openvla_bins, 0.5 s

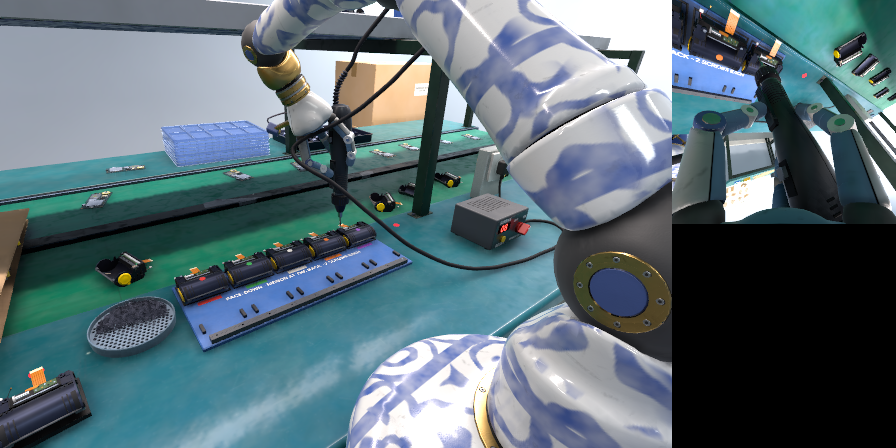R 5 -128 735, 50 69 52, 64 -70 31, 36, tips 0 -31 146, 20 12 149, -22 9 149. Base. Camera 399, 3 -90 -44

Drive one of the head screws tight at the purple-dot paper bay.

128 132 130 128 128 128 34 128 140 121 114 120 114 142 120 114 128 128 128
